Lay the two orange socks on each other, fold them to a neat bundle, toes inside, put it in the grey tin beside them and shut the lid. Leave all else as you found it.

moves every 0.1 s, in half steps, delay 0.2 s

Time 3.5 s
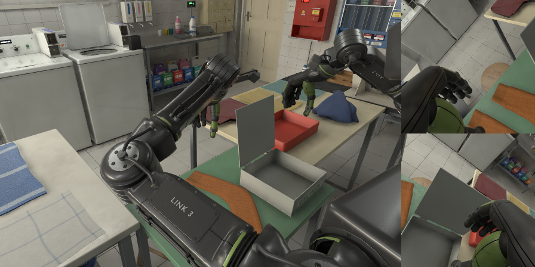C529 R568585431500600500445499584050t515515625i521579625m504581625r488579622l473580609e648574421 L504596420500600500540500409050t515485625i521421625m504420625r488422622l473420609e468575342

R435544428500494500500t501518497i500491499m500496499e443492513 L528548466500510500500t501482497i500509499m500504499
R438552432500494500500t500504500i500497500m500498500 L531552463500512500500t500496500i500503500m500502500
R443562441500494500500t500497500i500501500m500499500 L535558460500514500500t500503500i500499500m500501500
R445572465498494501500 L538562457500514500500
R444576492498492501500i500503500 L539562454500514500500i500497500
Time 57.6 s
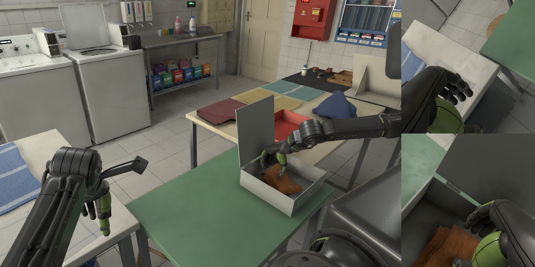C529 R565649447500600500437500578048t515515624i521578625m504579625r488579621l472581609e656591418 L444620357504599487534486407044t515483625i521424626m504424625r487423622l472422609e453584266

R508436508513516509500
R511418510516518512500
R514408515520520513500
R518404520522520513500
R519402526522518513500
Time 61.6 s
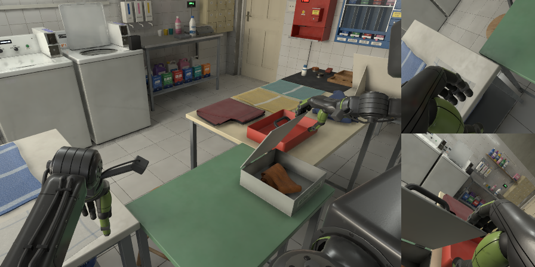C529 R590606450475587542454451574048t515516624i521578625m504579625r488578621l472581609e688582393 L444619357504599487534486407044t515483625i521424626m504424625r487423622l472422609e453584266

R527562468498488501500e529504453
R524560473500490500500e521500463
R519558478500490500500e516498473
R516556481498492501500e511506478 Le502500499
R512540491500496500500
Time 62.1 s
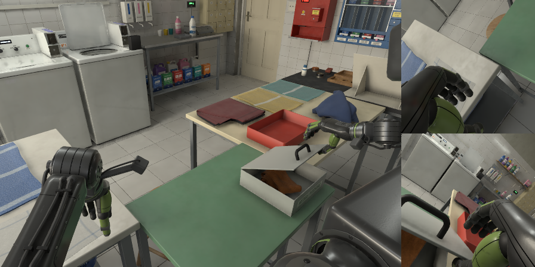C529 R597624442471587539446451569049t515515624i521578625m504579625r488578621l472581609e695582381 L444619356504599487534486407044t515483625i521424626m504424625r487423622l472422609e453584266

R505524497
R503520497
R501518498e503542487
R503520495t500501501e503556481
R506524492e502552477
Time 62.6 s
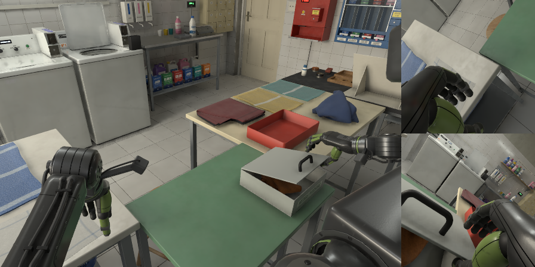C529 R598632440470587538445451568049t515515624i521578625m504579625r488578621l472581609e696589377 L444619356504599487534486407044t515483625i521424626m504424625r487423622l472422609e453584266

R509520487500498500500e505536472
R510510485t499501500e507522471
R509504487
R508504490
R506506492
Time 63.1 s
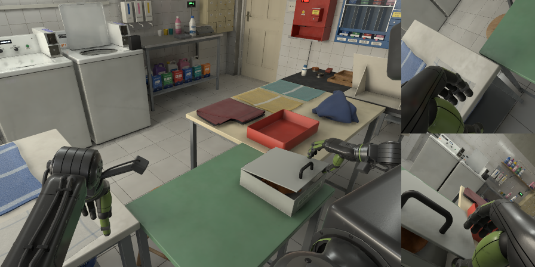C529 R601636437470587538445451568049t515515625i521578625m504579625r488578621l472581609e698598370 L444619356504599487534486407044t515483625i521424626m504424625r487423622l472422609e453584266

R507506494
R507506494t500501499
R505504495
R506502492t501502499e500510485
R508502492e503514479
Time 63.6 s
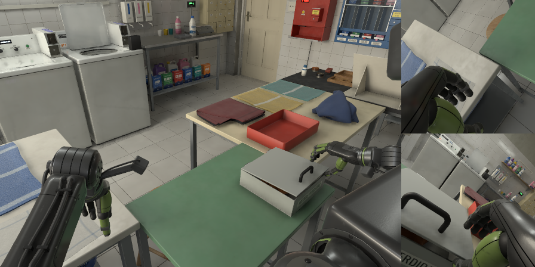C529 R602638435470587538445451568049t514515624i521578625m504579625r488578621l472581609e698599368 L444619356504599487534486407044t515483625i521424626m504424625r487423622l472422609e453584266

R510502489t501500500e504510476
R511500487e504504476
R510500489
hold
hold
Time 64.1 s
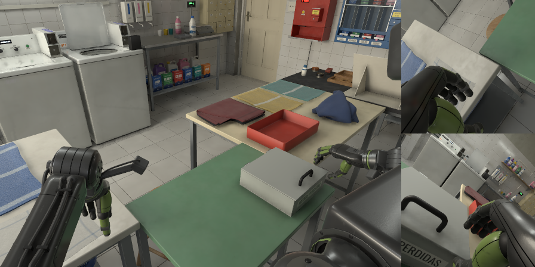C529 R605639432470587538445451568048t515516624i521578625m504579625r488578621l472581609e700601361 L444619356504599487534486407044t515483625i521424626m504424625r487423622l472422609e453584266

hold
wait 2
R499500502
hold
hold
R500496500t500498500i500502500m500501500r500502500l500501500
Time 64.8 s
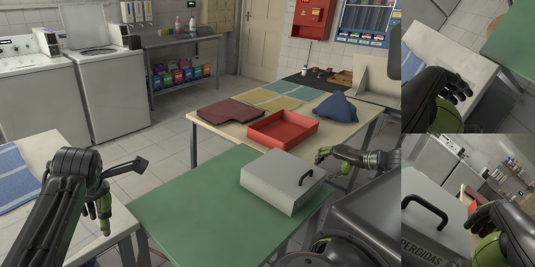C529 R605639433470587538445451568048t515516624i521578625m504579625r488578621l472581609e699601361 L444619356504599487534487407044t515483625i521424626m504424625r487423622l472422609e453584266

R503482503t500489500i500511500m500510500r500511500l500511499
R508466508r500511500
R516454512
R521446515
R528434519499500502500e507470486
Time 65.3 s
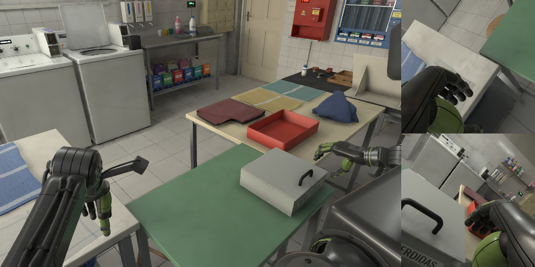C529 R606634434470588538444452568066t515507624i521588625m504588625r488588622l472591608e700597361 L444619356504599487534486407044t515483625i521424626m504424625r487423622l472422609e453584266

R535424524e504470484
R535424524e505472486
R532432518
R524448514
R517464510
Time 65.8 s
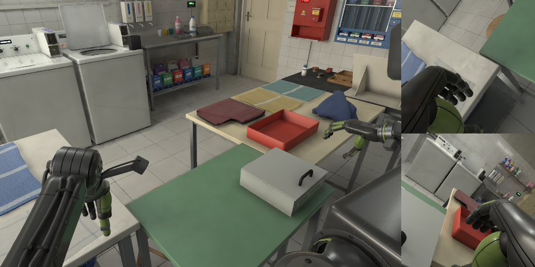C529 R614616439469588537445452568069t515505624i521589625m504589625r488589621l472592608e702589358 L444619356504599487534486407044t515483625i521424626m504424625r487423622l472422609e453584266

R507482504
R502494501
hold
hold
hold
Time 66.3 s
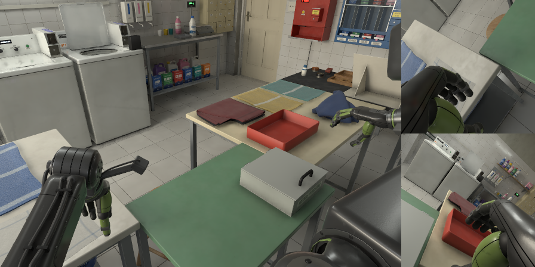C529 R618609441469588537445452568069t515505624i521589625m504589625r488589621l472592608e702588357 L444619356504599487534486407044t515483625i521424626m504424625r487423622l472422609e453584266

hold
hold
hold
hold
hold
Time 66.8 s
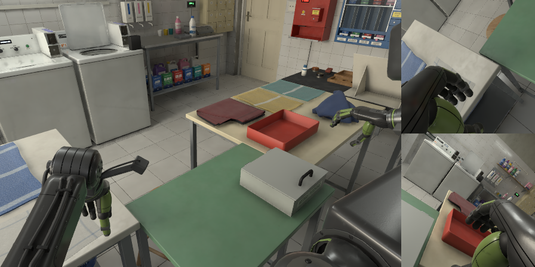C529 R617609441469588537445452568069t515505624i521589625m504589625r488589621l472592608e702588357 L444619356504599487534486407044t515483625i521424626m504424625r487423622l472422609e453584266

hold
hold
hold
hold
hold
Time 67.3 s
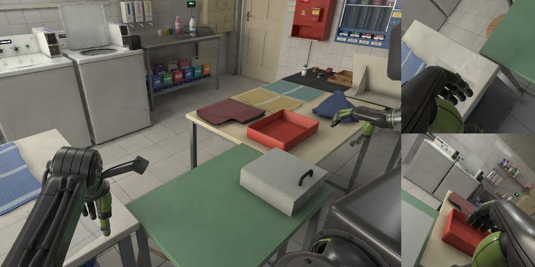C529 R617609441469588537445452568069t515505624i521589625m504589625r488589621l472592608e702588357 L444619356504599487534486407044t515483625i521424626m504424625r487423622l472422609e453584266

done
